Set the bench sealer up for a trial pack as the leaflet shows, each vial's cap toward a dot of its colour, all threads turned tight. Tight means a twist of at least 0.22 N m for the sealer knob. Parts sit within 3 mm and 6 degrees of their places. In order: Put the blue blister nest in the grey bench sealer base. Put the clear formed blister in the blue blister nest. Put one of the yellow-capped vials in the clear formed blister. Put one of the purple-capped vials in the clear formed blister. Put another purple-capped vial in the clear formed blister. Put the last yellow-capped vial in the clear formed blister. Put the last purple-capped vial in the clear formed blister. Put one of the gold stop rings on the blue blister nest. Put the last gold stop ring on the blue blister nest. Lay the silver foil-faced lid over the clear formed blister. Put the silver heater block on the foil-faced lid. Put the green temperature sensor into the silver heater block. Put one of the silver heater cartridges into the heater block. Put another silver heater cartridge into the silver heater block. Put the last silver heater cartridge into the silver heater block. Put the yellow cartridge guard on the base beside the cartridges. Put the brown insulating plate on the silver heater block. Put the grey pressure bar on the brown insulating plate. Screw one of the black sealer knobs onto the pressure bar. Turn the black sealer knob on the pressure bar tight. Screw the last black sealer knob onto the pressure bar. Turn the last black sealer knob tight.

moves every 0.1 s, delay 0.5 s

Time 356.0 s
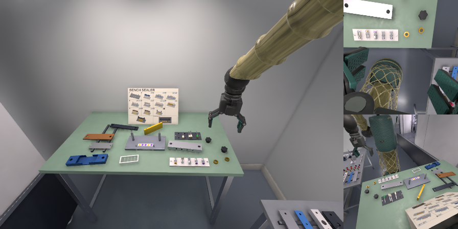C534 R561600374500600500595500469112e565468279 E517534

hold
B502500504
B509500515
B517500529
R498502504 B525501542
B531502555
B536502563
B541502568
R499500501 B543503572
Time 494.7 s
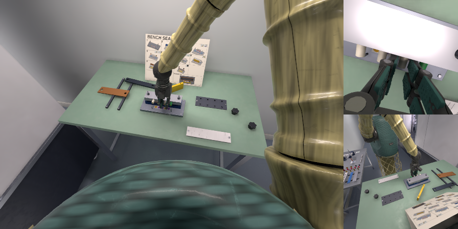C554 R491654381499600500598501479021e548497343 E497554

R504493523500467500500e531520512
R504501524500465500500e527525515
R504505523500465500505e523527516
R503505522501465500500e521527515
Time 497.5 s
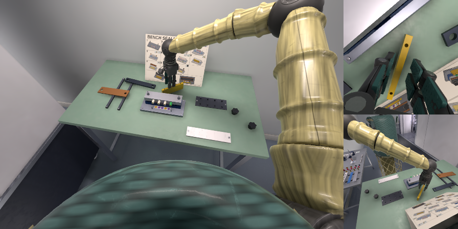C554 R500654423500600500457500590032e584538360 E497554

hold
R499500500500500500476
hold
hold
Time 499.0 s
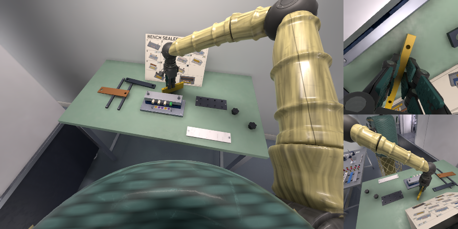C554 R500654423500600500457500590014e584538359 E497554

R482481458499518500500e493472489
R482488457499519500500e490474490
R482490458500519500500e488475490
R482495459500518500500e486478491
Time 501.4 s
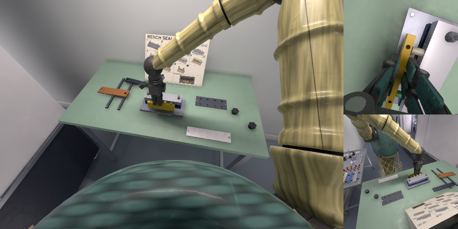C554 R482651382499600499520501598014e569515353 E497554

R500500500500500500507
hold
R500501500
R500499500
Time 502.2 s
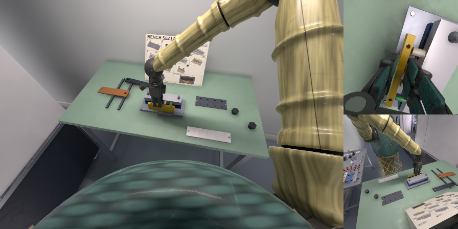C554 R482652382499600500520500598021e568516354 E497554

R469475515
R459488520500501500516e470509507
R454500522500502499500e463518511
R453507523500502500506
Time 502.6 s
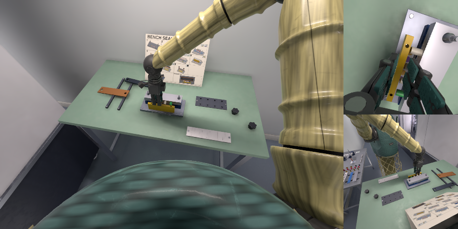C554 R480645382499600500520500598021e570513352 E497554

R454511522500502500500
R454511522500502500507
R453512522e458527507
R453512522501501501507e459530506
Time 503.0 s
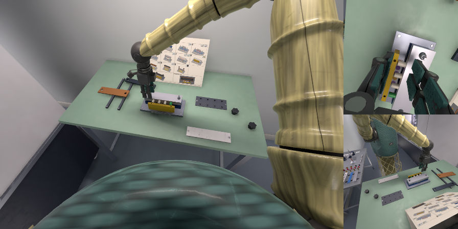C554 R464638390500600499523501597037e559515354 E497554

R454512523502502500500e458530503
R454511523502502500506
R453511522
R454512522501501501506
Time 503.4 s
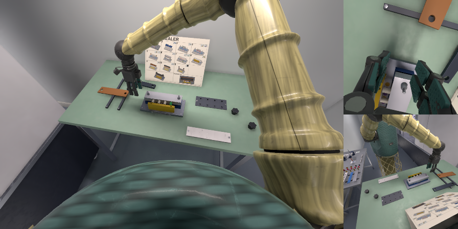C554 R445643401500600498525502597050e540526358 E497554

R456513522501502501500
R458514521501502500505e454541489
R463516518e457543488
R469518514502501500500
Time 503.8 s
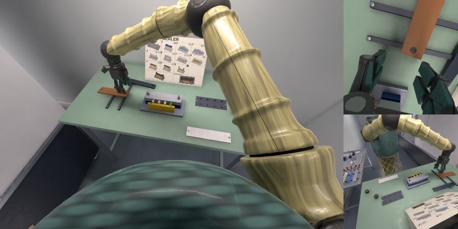C554 R425648411501600499527501596063e520540359 E497554

R480518510
R490516505e488522494
R497509502e498511499
Re503504501
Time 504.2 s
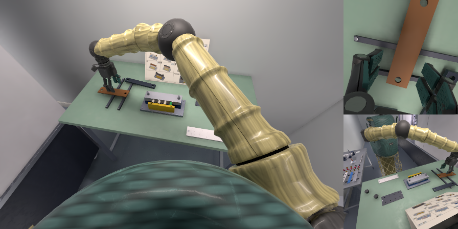C554 R407653420501600498529502596074e500558355 E497554

hold
hold
R500500501
hold
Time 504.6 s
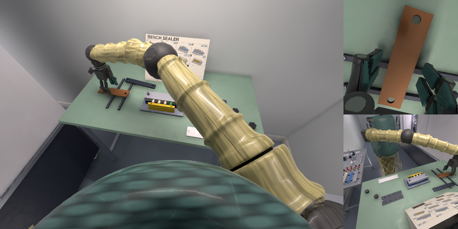C554 R401660422500600499530500595074e492568352 E497554

hold
hold
R501500500500500500476
hold
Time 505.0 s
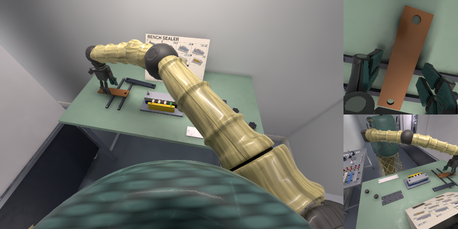C554 R401660422500600500530500595074e493568352 E497554

R500500500
hold
R500494499
R501483499
R504471499
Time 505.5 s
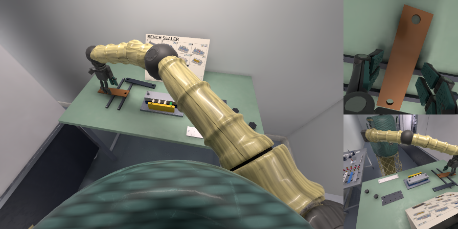C554 R402660423500600500530500595054e493569352 E497554

R509461497
R518457495
R530460492499499500500
R541469488e549457512
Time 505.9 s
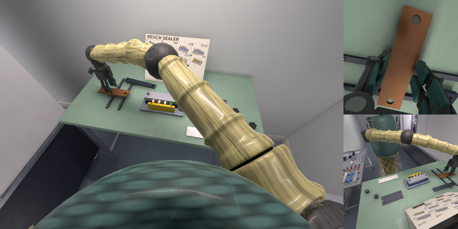C554 R402657422500600500530500595050e494566352 E497554

R549479486499498500500e555462512
R552487485e554466509
R553491484499498499500e553470505
R553492484e552474503
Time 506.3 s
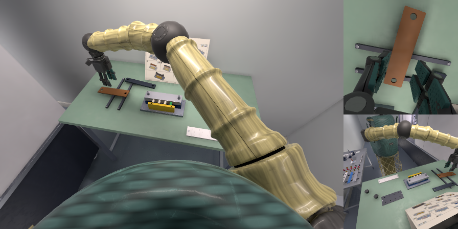C554 R409640420500600501529499596050e505548355 E497554

R553492485498498500500
R554492485
R553493484499498500500e550480496
R553493484e550482494
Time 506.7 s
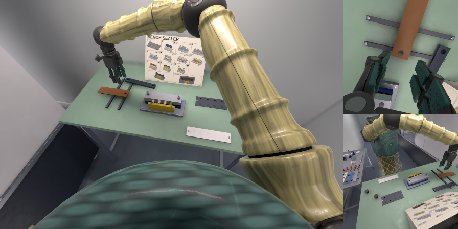C554 R430633414500600501527499596050e528532358 E497554

R553493485499498499500e549483492
R553494485e547485491
R551497485499499499500e546488490
R546503487499498499500e541493491
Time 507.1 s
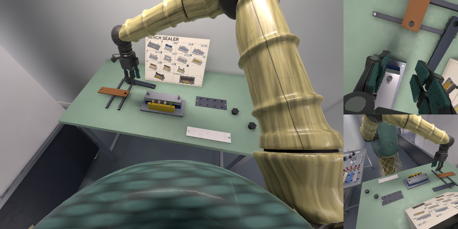C554 R453630407500600500524500597050e551522357 E497554

R540511488e533498493
R528517492e522503497
R514519496
R504514498
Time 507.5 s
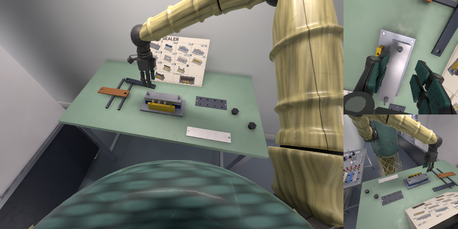C554 R475627400500600500522500597050e571515353 E497554

R501507500
R500501500500500500500
hold
hold
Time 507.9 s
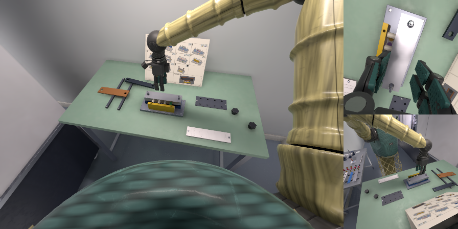C554 R488633396500600500521500598050e581515351 E497554

Re506507502
Re514519506
Re519528508
Re519531508
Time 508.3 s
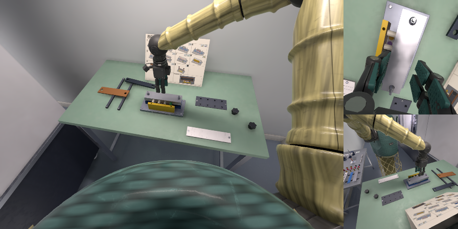C554 R488635396500600499521500598050e581516352 E497554

Re518531507
Re517531506
Re515532506
Re513533506
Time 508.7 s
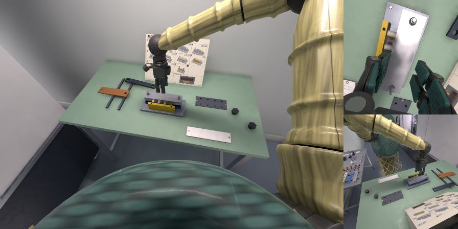C554 R488635396501600499521501598050e586523354 E497554

Re513533505
Re512534504
R500500500e509529503
Re504517502
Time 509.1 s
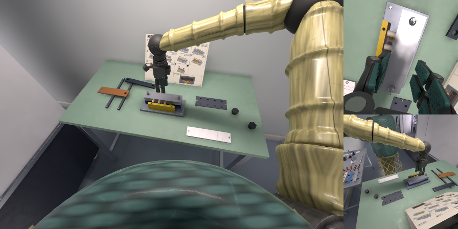C554 R488635396501600499521501598050e593536356 E497554

hold
hold
hold
Re502505500
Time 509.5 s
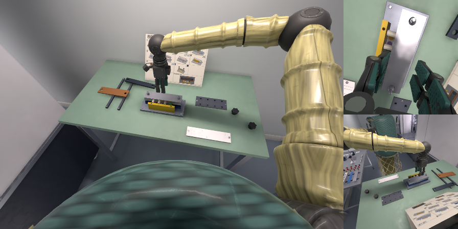C554 R488635396501600499521501598050e598550358 E497554

Re505518501
Re505527502
Re505532502
R499500500e505531501
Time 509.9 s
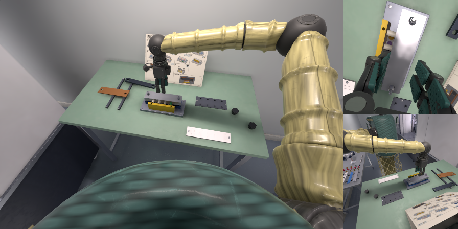C554 R488635396501600499521501598050e599552358 E497554

Re502530501
Re503532501
hold
hold
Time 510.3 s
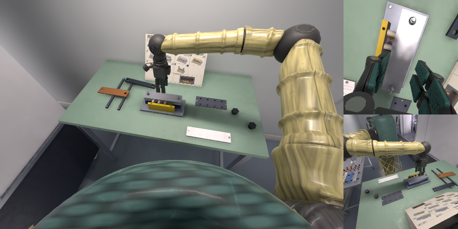C554 R488635396501600499521501598050e601562359 E497554

hold
Re500547497
Re500548497
Re500548497
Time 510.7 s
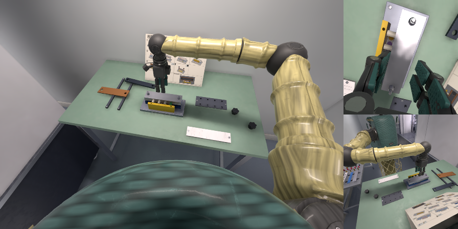C554 R488635396501600499521501598050e602573359 E497554

Re500549497
R500499500
Re500549497
R500500500
R501503500500500500500
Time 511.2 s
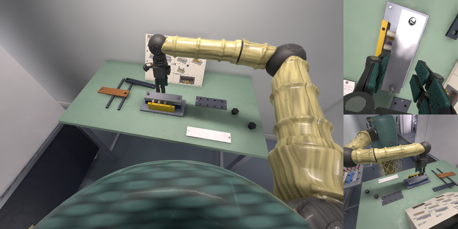C554 R488635396501600499521501598050e602573359 E497554

R499500501
R490501501
R481503505500501500505
R470507509e471505509
R461509512500501500500e461506511
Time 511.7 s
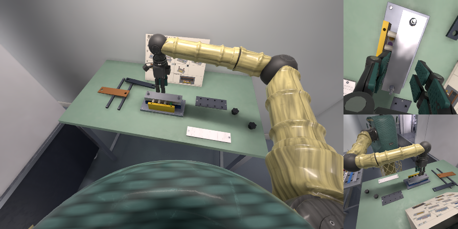C554 R488635396500600499521501598050e601585358 E497554

R454511512501502500500e455506511
R451511513501502500507e452504510
R450512513501502500500e450505508
R450512514e449505506
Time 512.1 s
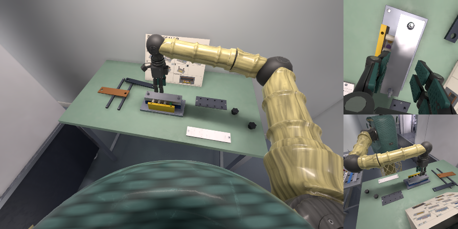C554 R483636398500600499522501598054e594586361 E497554

R450511514501502501500e449504504
R450511514501502501506e447504502
R450511513501502501500e448505499
R451512513501502501506e447504497
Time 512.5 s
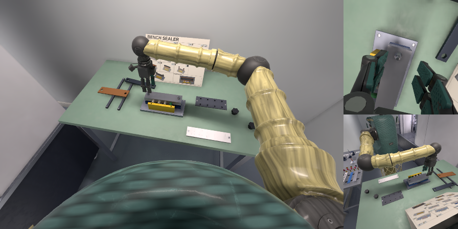C554 R463641404501600499524501597062e573588366 E497554

R452512514e447504494
R454513513501501500500e445502492
R459515511501502500500e450504490
R466517510e458506489
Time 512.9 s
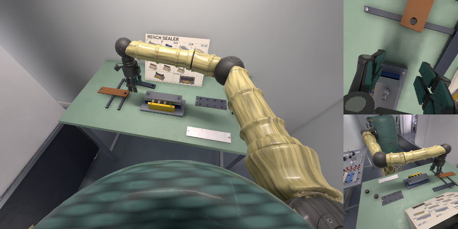C554 R442646410501600499527501596068e550590367 E497554

R478517507
R489516503
R496510501
hold
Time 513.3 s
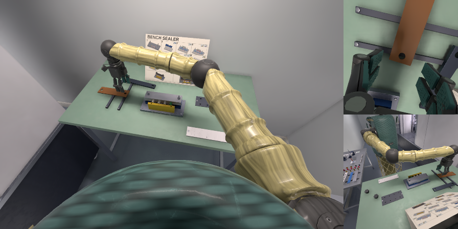C554 R422651416501600498529501596074e527591363 E497554

R500500500
hold
hold
R500503500499500498500
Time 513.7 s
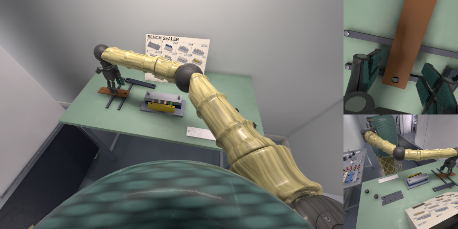C554 R414659419501600499530501595074e518593361 E497554

R501507500499500495500
R500511499499500494500
R500513499498500494500
R502513500
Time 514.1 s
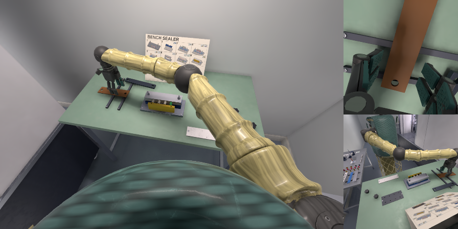C554 R414659419500600499530500595074e518593361 E497554

R501512500500500498500e495508496
R501507500
hold
hold
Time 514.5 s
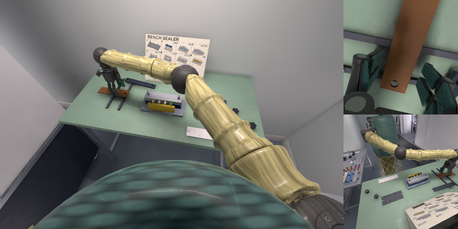C554 R414662419507600498530500595074e511594359 E497554

hold
R501500500500500500476
hold
R500500500
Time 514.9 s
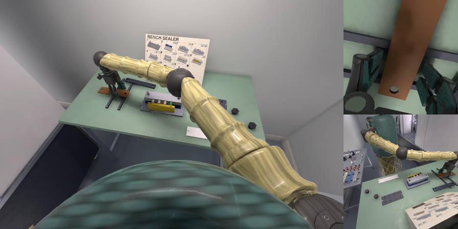C554 R414666419510599497530500595074e510596358 E497554

hold
R500499500
R500490500
R502479499
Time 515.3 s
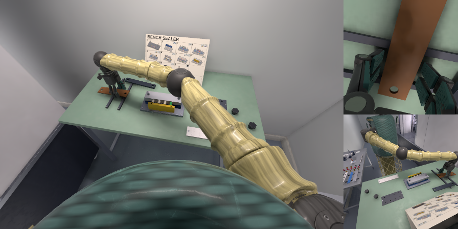C554 R414666419510599497530500595058e510596358 E497554

R509468497e519486508
R517461495500500501500e531485512
R529464492500499502500e546488515
R540470489e556490515
R547479487499499502500e562494513
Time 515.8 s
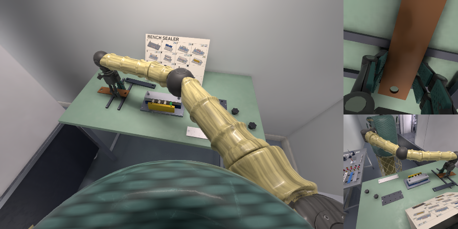C554 R414664419510599497530500595058e511593358 E497554

R550485486499498502500e561498510
R552489486e563499505
R552490485499499501500e561499502
R551489485499498501500e559499499
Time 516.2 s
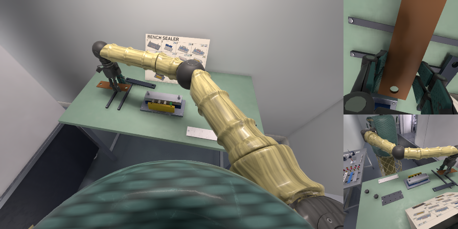C554 R424649416509600499529499596058e530588364 E497554

R551490485499498501500e556499497
R551490486499499502500e557499494
R551490486499499502500e557499491
R552489486499498501500e554498489
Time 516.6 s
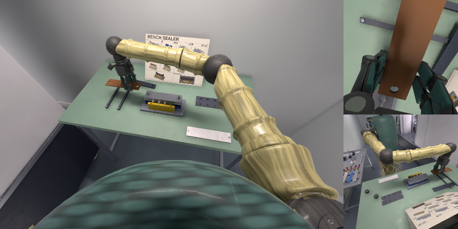C554 R445643410506600499527499596058e557587367 E497554

R551490485500498501500e552497487
R550492485e553499484
R548495486500499501500e548500483
R542504488499498502500e542502483
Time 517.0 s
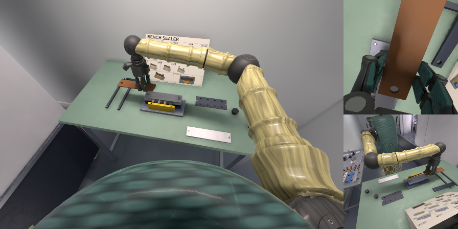C554 R467639404503600499525500597058e582586364 E497554

R534512491e535506484
R522516494e521509489
R509516497500500500500e510509494
R502510499
